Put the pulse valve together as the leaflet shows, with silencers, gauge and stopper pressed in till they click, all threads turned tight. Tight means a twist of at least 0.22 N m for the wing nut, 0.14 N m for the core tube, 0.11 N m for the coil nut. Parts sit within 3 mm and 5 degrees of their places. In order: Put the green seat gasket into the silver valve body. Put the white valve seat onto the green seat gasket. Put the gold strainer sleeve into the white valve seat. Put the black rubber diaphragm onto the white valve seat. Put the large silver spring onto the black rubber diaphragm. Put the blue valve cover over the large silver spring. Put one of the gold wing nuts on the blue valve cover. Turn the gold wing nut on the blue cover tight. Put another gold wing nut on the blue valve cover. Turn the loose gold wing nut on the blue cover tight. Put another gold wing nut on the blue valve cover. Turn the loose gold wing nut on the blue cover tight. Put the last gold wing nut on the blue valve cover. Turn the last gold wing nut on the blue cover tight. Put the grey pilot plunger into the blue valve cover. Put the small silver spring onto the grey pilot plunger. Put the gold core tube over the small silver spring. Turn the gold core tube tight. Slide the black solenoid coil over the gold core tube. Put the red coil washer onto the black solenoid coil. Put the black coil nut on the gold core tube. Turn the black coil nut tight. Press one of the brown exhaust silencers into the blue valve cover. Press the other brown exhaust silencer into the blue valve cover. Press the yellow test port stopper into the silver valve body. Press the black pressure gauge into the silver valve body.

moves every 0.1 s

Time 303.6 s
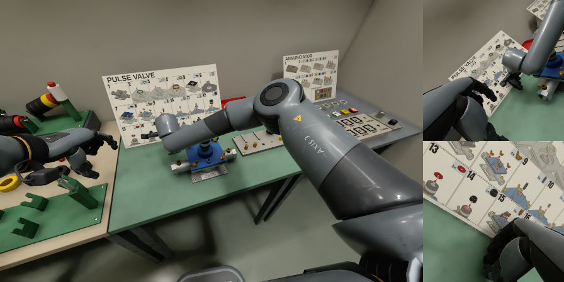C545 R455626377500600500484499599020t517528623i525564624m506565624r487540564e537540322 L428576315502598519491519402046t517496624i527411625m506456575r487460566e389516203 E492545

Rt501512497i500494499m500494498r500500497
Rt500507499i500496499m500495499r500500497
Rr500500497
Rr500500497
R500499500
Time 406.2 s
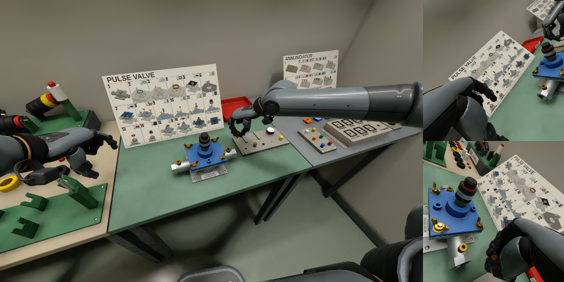C545 R525598367498600501412498548006t517535623i524556624m506560624r486543556e608527295 L428576315502598519491519402046t517496624i527411625m506456575r487460566e388516203 E492545

R465481493500481501500t501514496m500492497e484495517
R464485493500482500500
R463488494501482500500
R462491493500482501500t501512496i500494498m500493497
R462493493500482501500t501511496
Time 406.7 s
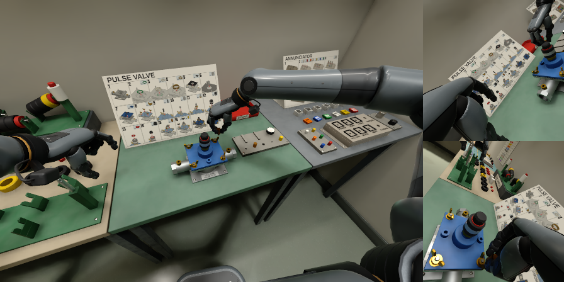C545 R505591363497600501401497515006t517535623i524556625m506560624r486543556e599527305 L428576315502598519491519402046t517496624i527411625m506456575r487460566e389516203 E492545

R463498493500482501500t501509497i500495498m500494497
R464504493500482501500e473508521
R472513495500484501500
R482518497501487501500t501512496i500494498m500494497
R492514498500492500500t501515495i499493498m500492497
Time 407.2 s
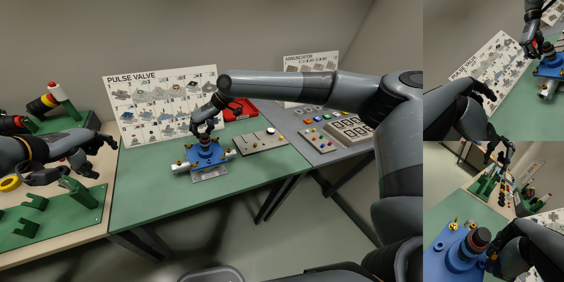C545 R491597360496600500401496486006t517535623i524556624m506560624r486543556e587533315 L428577315502598519491519402046t517496624i527411625m506456575r487460566e389516203 E492545

R499505499500497500500t502516494i499492497m500492496
Rt502516494
Rt501513496i500494498m500493497
Rt501510497i500495498m500494497
R500502499499500500500
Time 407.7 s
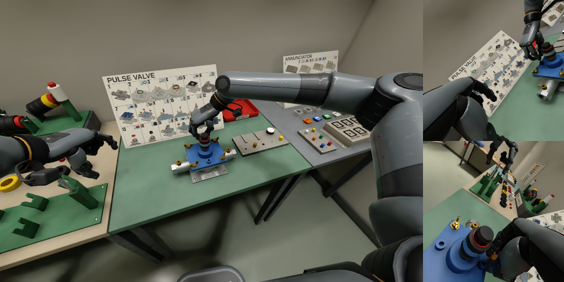C545 R491597360496600500401496485006t517535623i524556624m506560624r486543556e586534315 L428577315502598519491519402046t517496624i527411625m506456575r487460566e389516204 E492545

R500504498497500501500
R501504498
R501503499
R500503500t501512496
R500503500
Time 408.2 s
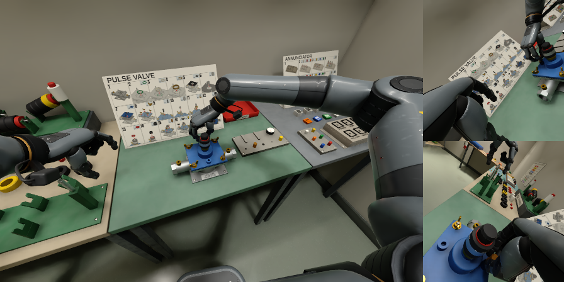C545 R490599360495600498401495485006t517535623i524556624m506560624r486543556e586536316 L428577315502598519491519402046t517496624i527411625m506456575r487460566e388516204 E492545

R500502500
R500502500i500494498m500493497
R500503500
R500504500
R500503500
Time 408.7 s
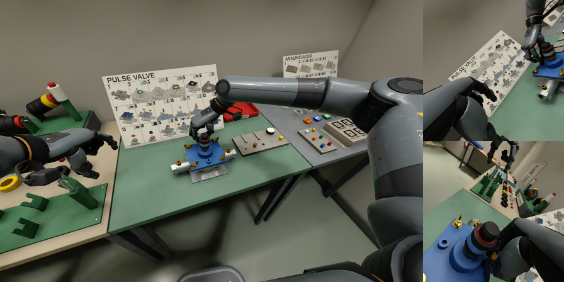C545 R491601360495600497401495485006t517535623i524556624m506560624r486543556e586536316 L428577315502598519491519402046t517496624i527411625m506456575r487460566e388516203 E492545

hold
hold
R500500500
hold
hold
R500503500
